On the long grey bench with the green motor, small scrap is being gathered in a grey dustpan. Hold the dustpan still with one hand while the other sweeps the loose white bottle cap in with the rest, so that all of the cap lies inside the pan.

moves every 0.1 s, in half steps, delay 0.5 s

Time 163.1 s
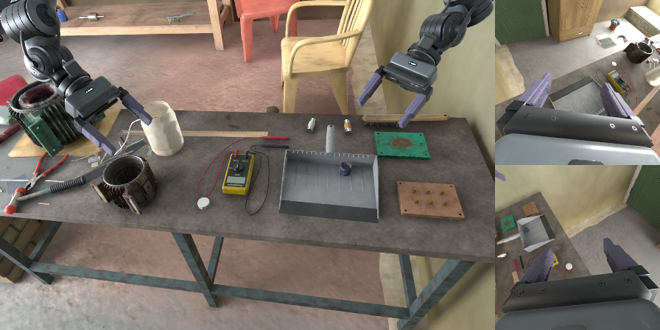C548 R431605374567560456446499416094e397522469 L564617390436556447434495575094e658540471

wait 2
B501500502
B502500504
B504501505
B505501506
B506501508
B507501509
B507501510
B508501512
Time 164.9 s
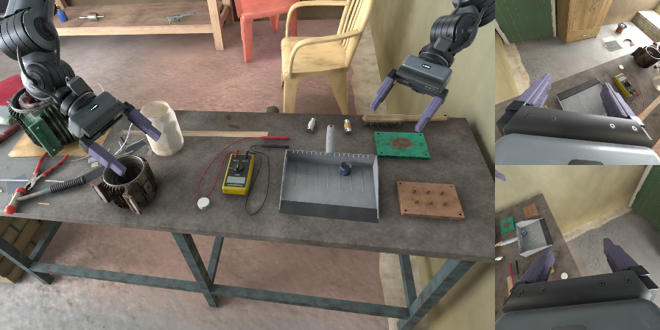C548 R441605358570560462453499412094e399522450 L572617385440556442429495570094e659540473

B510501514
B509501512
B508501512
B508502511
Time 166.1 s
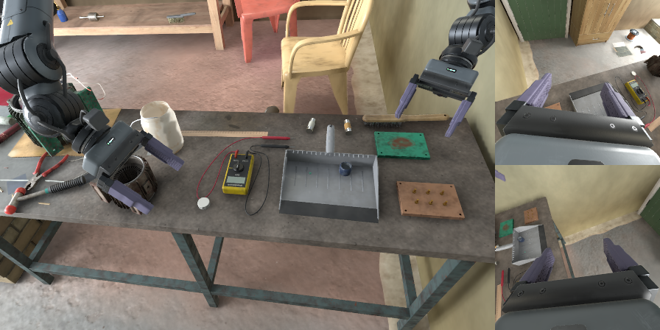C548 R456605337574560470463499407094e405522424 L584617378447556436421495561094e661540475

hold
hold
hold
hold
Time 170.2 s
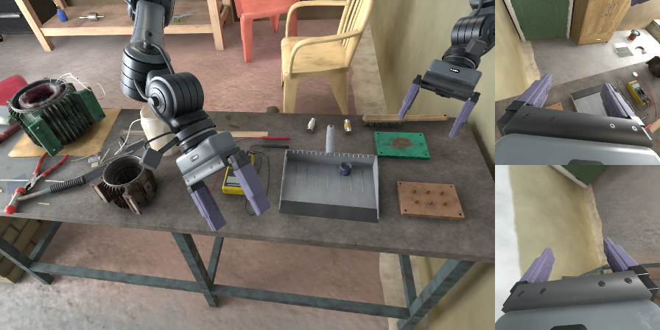C548 R484607320534568435434566534094e448566443 L585616378447556436421495561094e661540475

R429562649544568489500
R441550643540560492500
R454538630535552495500
R466528611530542497500
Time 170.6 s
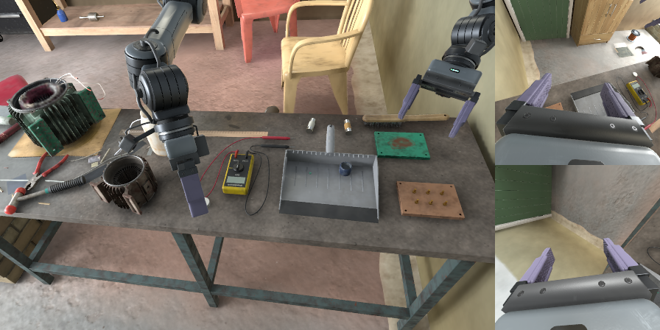C548 R462622343511586451487551585094e463571459 L585617378447556436421495561094e661540475

R477520589524532497500
R485512560517522499500
R492504531508512501500
R497500510
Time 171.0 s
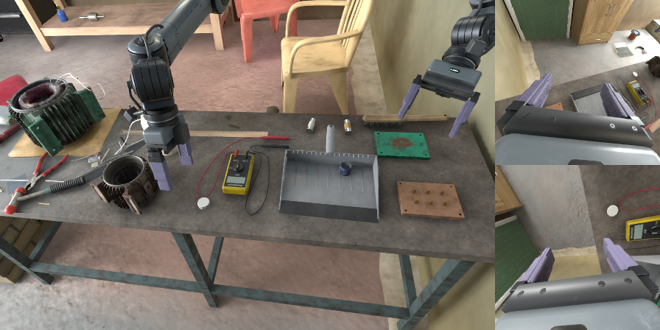C548 R447634375501598478536520591094e474570471 L585617378447556436421495561094e661540475

R500500500502500501500
hold
hold
R500504500500498500460 L495502509500498500468
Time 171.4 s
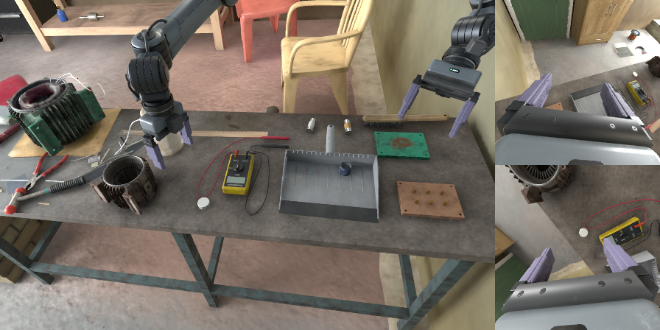C548 R442638393499600494556506583094e478569476 L585617378447556436421495561094e661540475

R500506500500498500460 L490504518503496499500
R499510502500500500460 L478508535505494497500
R500514500500500500460 L469510551506490496500
R500522500500500500463 L459516569508488494500
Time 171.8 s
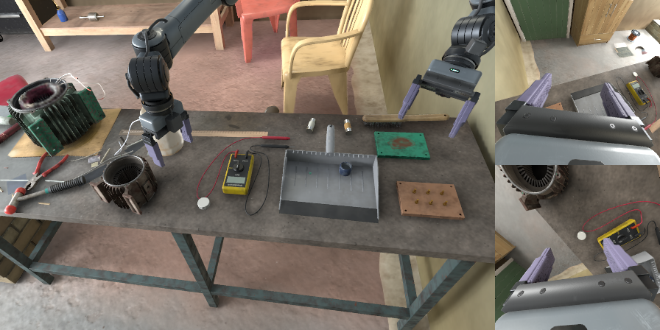C548 R442638393499600495557505582094e478569476 L585617378447556436421495561094e661540475

R500528500 L453520581510484495500
R501532498 L448522588510482495500
R500536500 L445526592511482493500
R500542500 L446528590511482493500
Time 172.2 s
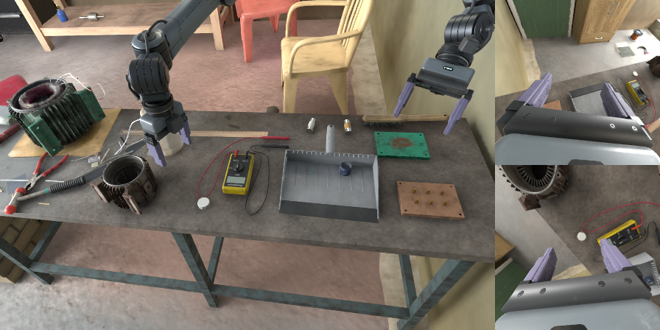C548 R442640393499600495556505583069e476569476 L581618383451558435419495558093e659541480

R500544500498500499500 L448532588508482494500
R500542500 L449538587508482494500e437522540
R500540500 L449544587509480492500e453530504
R501534498 L456550578509480492500e450534492
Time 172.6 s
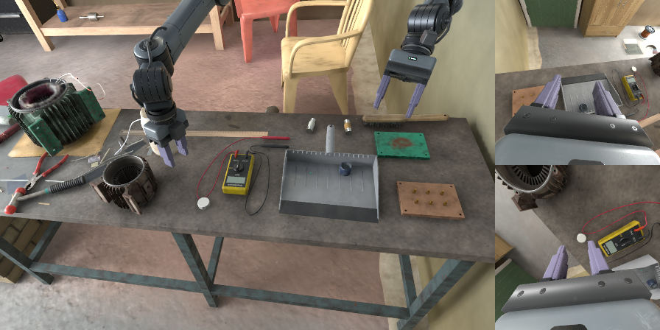C548 R442646393499600495556505583040e471569477 L571622401461565435412495547062e649545494

R501528498 L461558569508482494500e437530507
R500522500 L470560553506484496500e434522515
R500518500 L483556534504488495500
R500512500 L493542517503492497500
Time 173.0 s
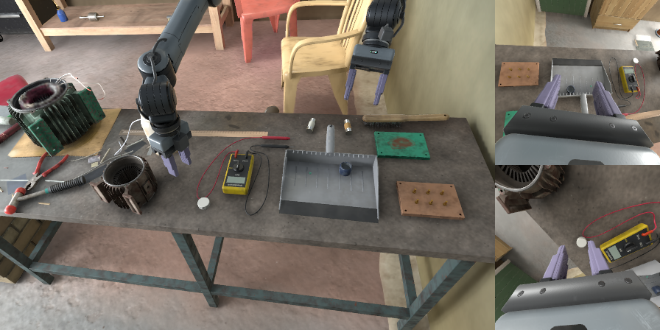C548 R442656394499600495556505583040e466569476 L559630421473571435406496534062e636551502

R500506500 L499528504503496497500
R500502500 L502514501503498499500
hold
hold
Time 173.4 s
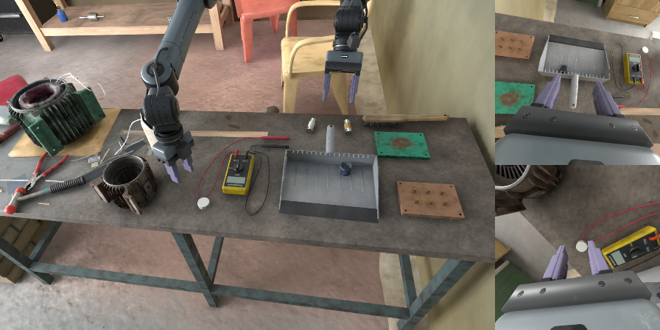C548 R442662393499600494556505583040e464569474 L551642435485575436402499522062e623556504

hold
R500502500
R500510500e496510499 L500510500e499510502
R500526500e496528501 L500526500e499528502
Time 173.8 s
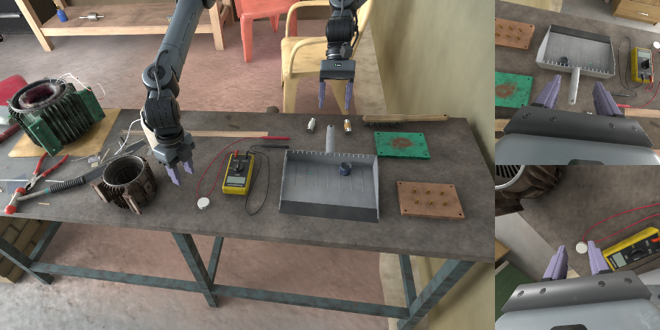C548 R442663393499600494556505583040e464569474 L551647436488576437402500519062e620557503

R500540500e498540499 L498542499e498542499
R502548501e499542497 L500548500e497544497
R502550501e497540495 L500548500e497542497
R500544500e499540497 L500544500e498540499
R500530500e501540503 L500530500e503538503
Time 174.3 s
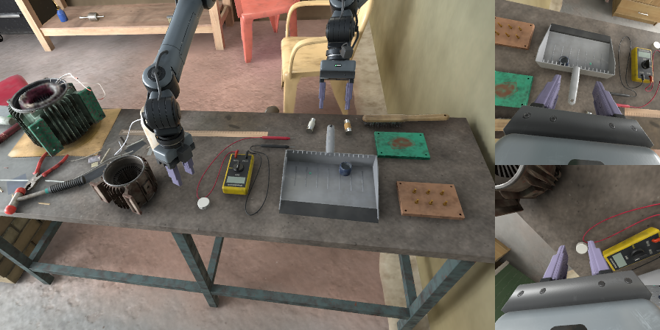C548 R442665393499600494556505583040e463572474 L551649436488577437402500519062e620560504

R500512500e505528504 L500512500e505524504
L502502501
hold
hold
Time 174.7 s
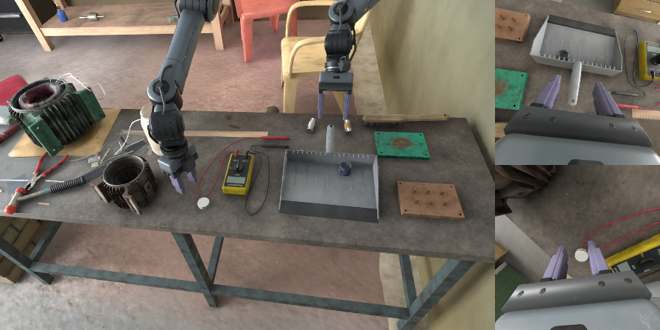C548 R442676394499600494556505583040e462581473 L551660436488576437402500519062e619569503

hold
R501506498500500500482 L499508497
R501510498 L498518493
R499512497 L499532489
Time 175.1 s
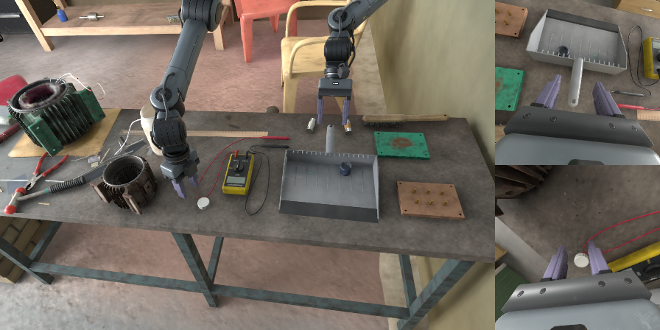C548 R442678393499600494556505583040e463584474 L551662436488577437402500519062e620572504

R498516499502498501500 L500544487
R500516500 L499552489
R501514498 L498550493
R503514497 L499538497
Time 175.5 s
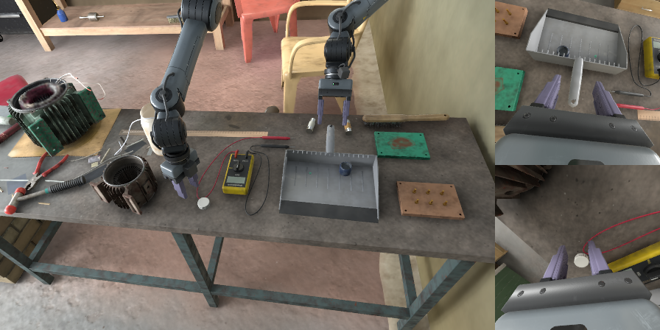C548 R442679393499600494556505583040e463584474 L551664436488576437402500519062e619573503

R503514497 L500524500502500501463
R506510496501500498500 L502512501
R510508495
R511506493502500501500
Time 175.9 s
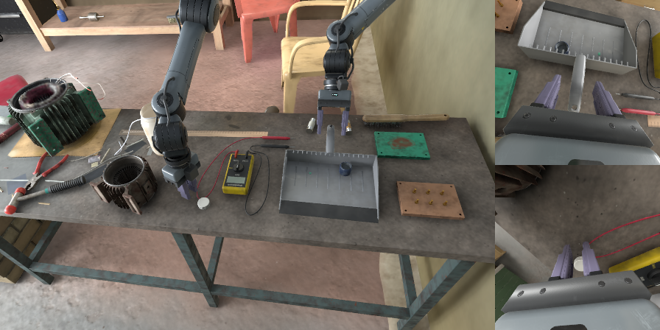C548 R442682393499600495555505583022e461584472 L551674433488576437402500519062e614576499

R511502493
R511500491
R513500492
R518500489
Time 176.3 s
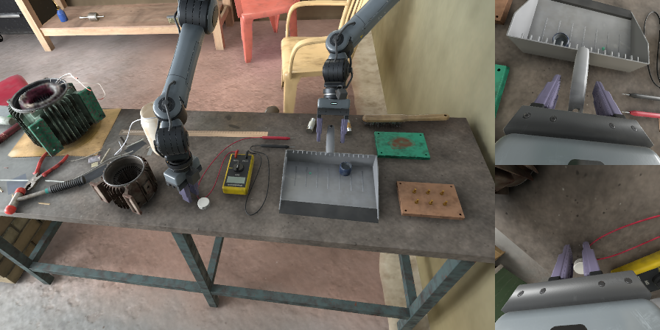C548 R443685392500600495555504583022e461585470 L551678433488577437402499518062e613577498

R526500485
R535502478
R541500471500498500500
R549500465500494500500
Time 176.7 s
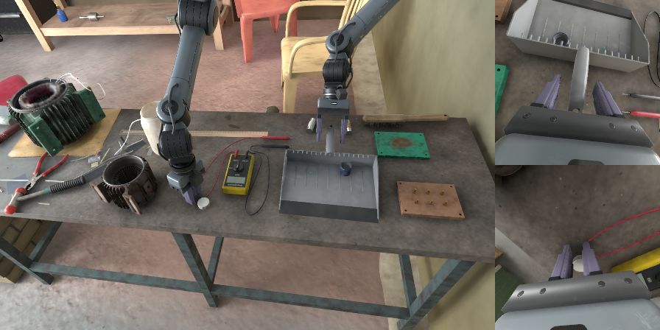C548 R445685390499600496555504583022e461585468 L551678433488577437402499518053e613577498

R556502463500492500500 L500500500500500500496
R559502460500490500500 L500500500501500498500
R558500462500486500500
R560500463500482500500 L500498500503500499500
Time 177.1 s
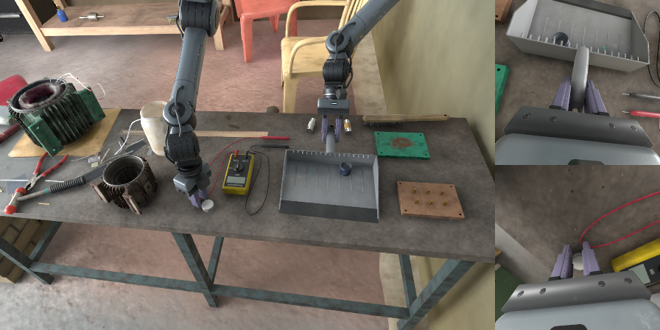C548 R452686386499600496555504583022e463585465 L551678433488577437402500518028e613577498

R562502465500480500500
R561502467502476501500 L500500500503500499500
R559502468502470501500 L500500500504500499500
R553500471502466501500
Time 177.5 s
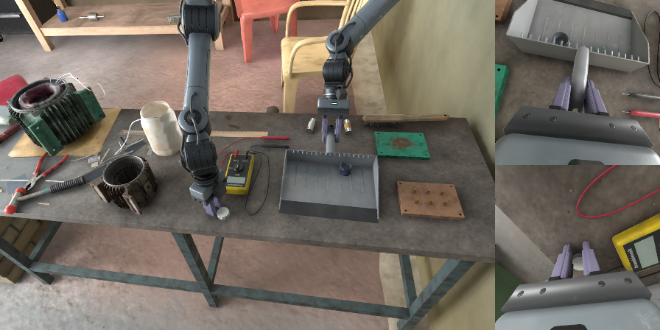C548 R464686378499600496549504587022e464586458 L551678433488577437402500518028e613577498

R550500476502464501500
R548500480503462499500
R548500482503462499500
R545500485502464501500
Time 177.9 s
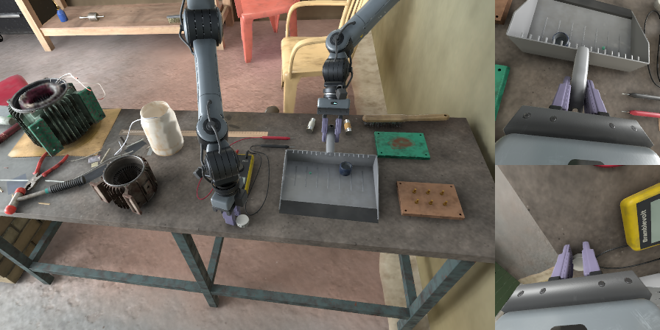C548 R478686371499600497533503594022e466586448 L551678433488578438402500519028e613577498

R542500488502464501500
R537500489503464499500
R533500490501464498500
R530500493500464500500
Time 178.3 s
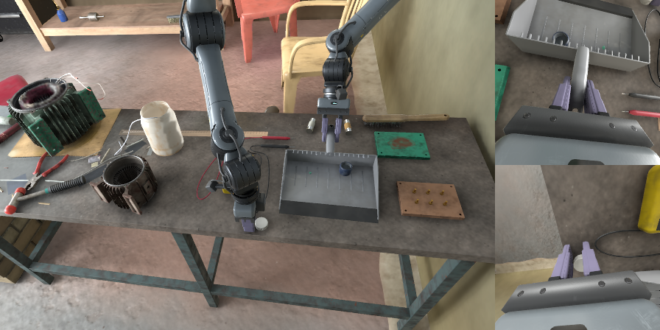C548 R489686365500600499506502600022e468584439 L551678433488578439402500519028e614577498

R528500497500464500500e510494482
R528500497500466500500e511496485
R526500498500468500500
R523500499500470500500
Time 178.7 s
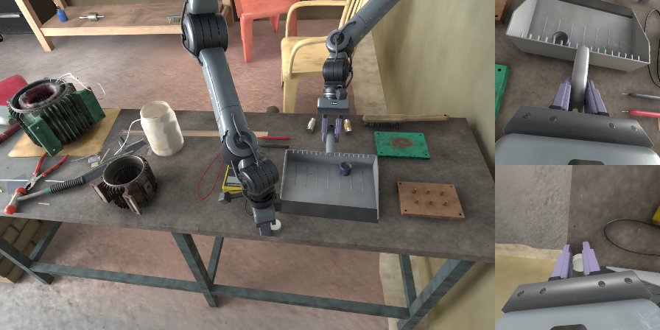C548 R497686363500600500478500598022e470582432 L551678433488578439402500519028e614577498

R521500499500472500500
R522500503501474498500
R520500502501476498500
R518500502500478500500
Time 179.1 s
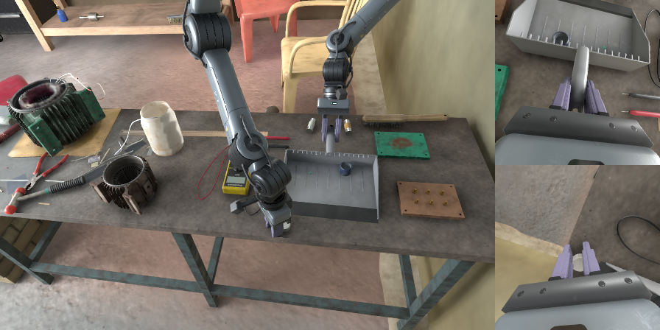C548 R504687362500600500453500588022e472581428 L551678433488578439402500519028e614577498

R518500504500482500500
R517500506500484500500
R515500505501486503500
R515498507502492507500
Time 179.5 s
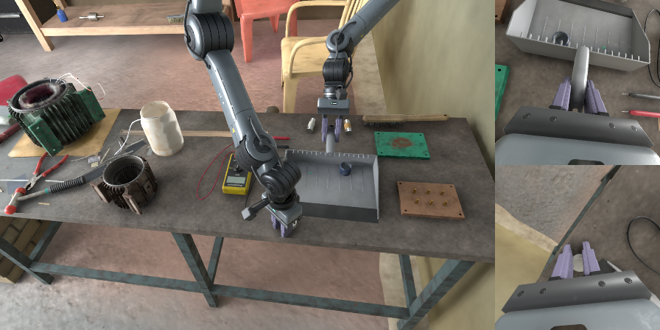C548 R508687362500600500435500576022e473580425 L551678433488578439402500519028e614577498

R515496507502498513500
R513498511503500516500
R515498513505500518500
R516500516505500518500 L499500497
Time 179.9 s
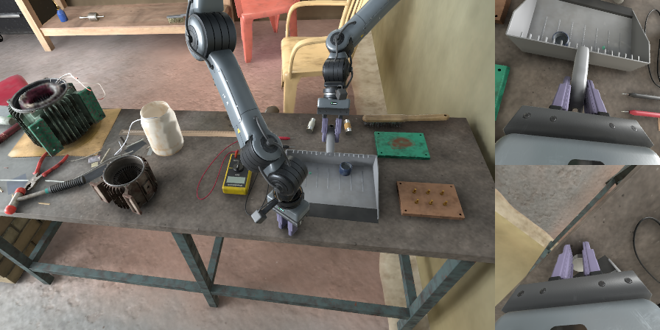C548 R512687363500600500425500566022e474579424 L551678433488578439402500519028e614577498

R511496506503500516500
R505496504501500509500
R502498501501502504500
hold
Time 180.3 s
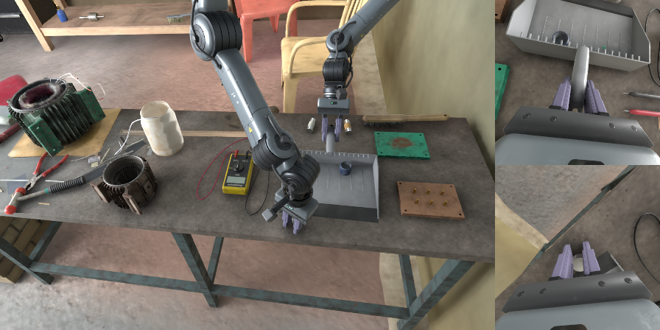C548 R515686364490599502424491565022e480578421 L551678434488578439402500519028e614577498

R500500500500500500500
hold
hold
R504500501501496498500
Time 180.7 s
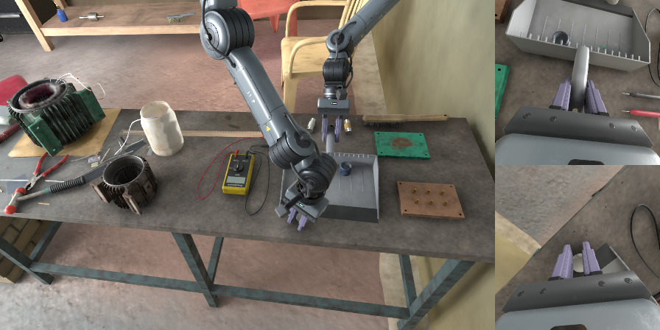C548 R517685365480598503425483564022e484576419 L551678433488578439402500519028e614577498

R507500504500492494500
R514500509499486489500
R518500516500482485500
R522498522497480482500
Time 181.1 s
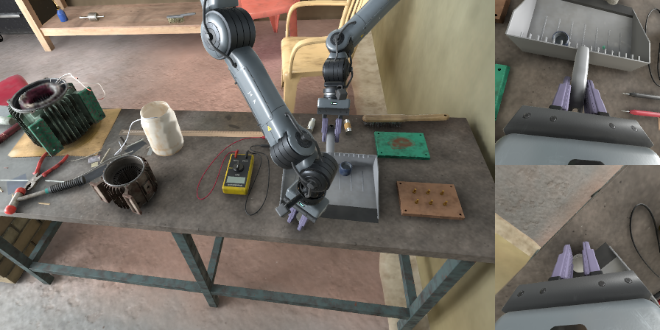C548 R517685366480598504426482565022e484576419 L551678433488578439402500518028e614577498

R524498529493480481500
R524498535486482485500
R526494538479484493500
R526494542475488500500
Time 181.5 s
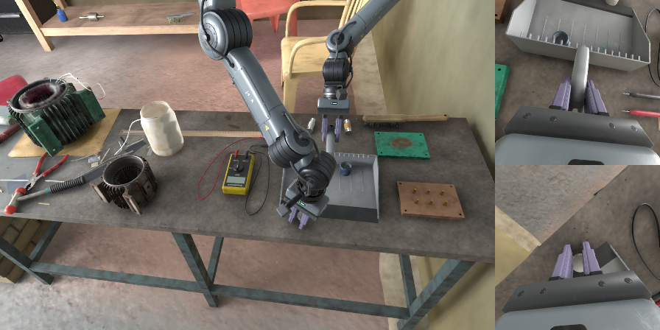C548 R519685367486599502420487558022e481578422 L551678433488578439402500518028e614577498

R528494545473490504500
R526496548473490506500e474502517
R523496547475492507500
R520498542477494505500
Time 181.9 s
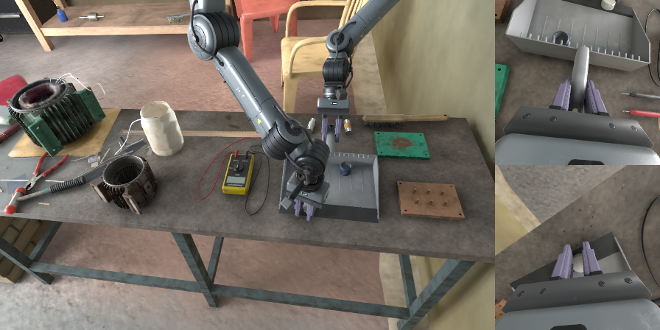C548 R524685374497600493412501547022e471582431 L551678433488578439402500518028e614577498

R515498532479496506500
R509498524486498504500
R506500514491500501500
hold
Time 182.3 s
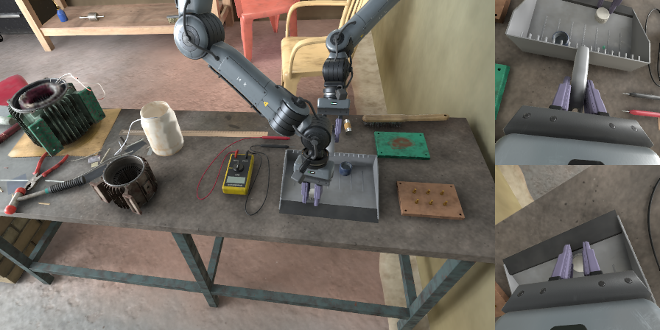C548 R530683384495596473408506538022e465583434 L551678433488578439402500518028e614577498

hold
R500500500
hold
R500498500 L500500500500500500540
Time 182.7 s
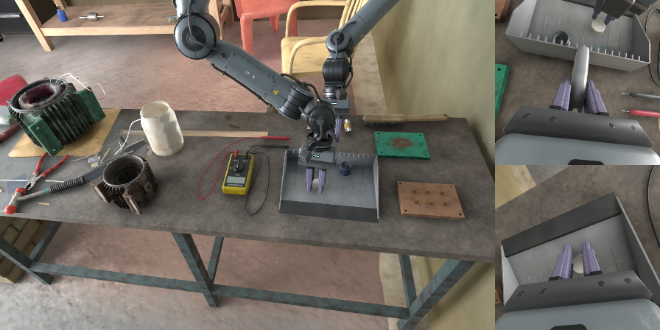C548 R533683390493592461407508535022e465582433 L551678433488578439402500519028e614577498

R498490493 L500500500500500500540
R495478488497500501500 L500498500500500500540
R489456482493500502500 L500498500500500500540
R481436479491500501540 L500500500500500500540
R464422482491500503540 L500494500500500500533
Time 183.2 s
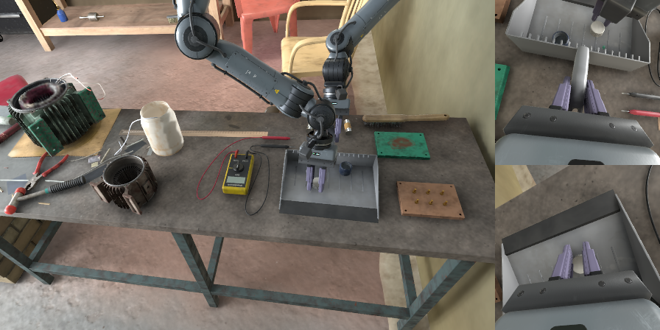C548 R533683391493591460407508535022e465582433 L551678433488578439402500518028e613577498

R449414488489500503540 L500486500
R432420495487500502540 L501472503
R420434500487500502540 L499458504
R421450504489500503540 L499444508
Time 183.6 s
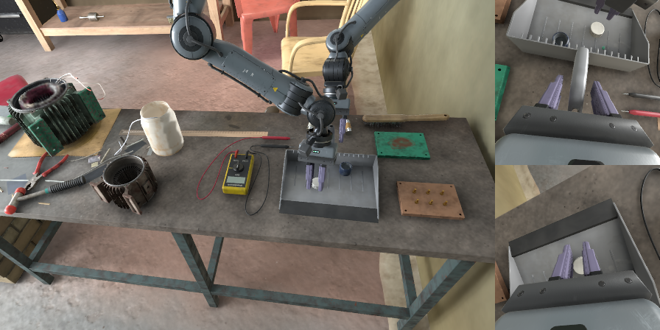C548 R532675388492590457407509535022e459580429 L551678433488578439402500519067e614577498

R429464506491500503539 L503436511
R448480504493500502500 L505442512
R468490502 L503454511
R485496501 L501468509
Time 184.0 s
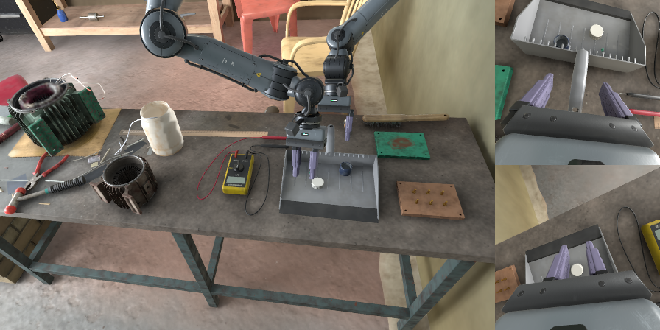C548 R519658386491586449407510534047e442571420 L551673433488578439402500519094e617575500

L500480506e508498501
L501492503e506502496
Le501502496
L500500500
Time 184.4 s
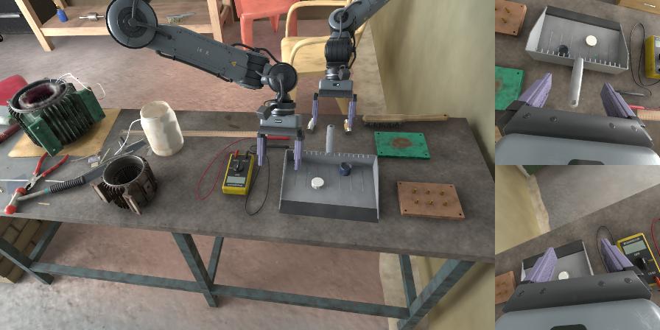C548 R506651387490582444406511533094e435562413 L551660436488578439402500518094e622571504

hold
hold
hold
hold
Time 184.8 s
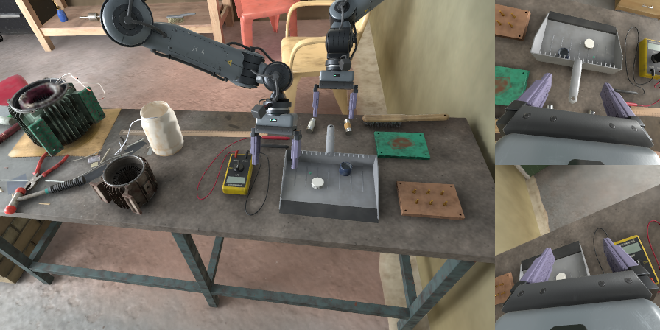C548 R505651387490582444406511533094e435562413 L551657437488578439402500518094e623571504

hold
hold
hold
hold
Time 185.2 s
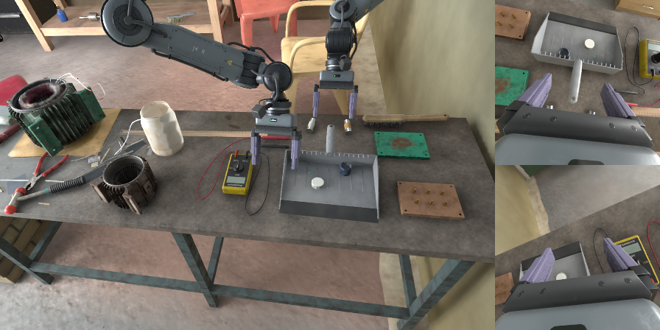C548 R505651387490582444406511533094e435562413 L551657437488578439402500518094e623571504

hold
hold
hold
hold
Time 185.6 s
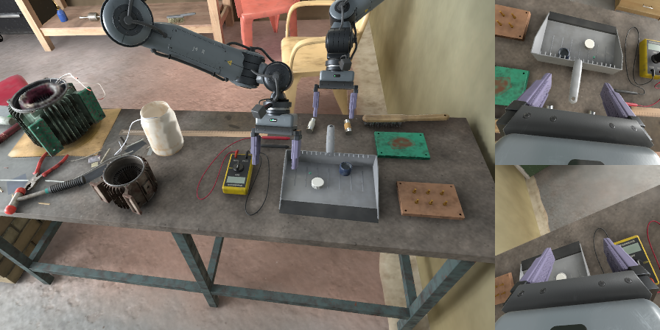C548 R505651387490582444406511533094e435562413 L551657437488578439402500518094e623571504

done
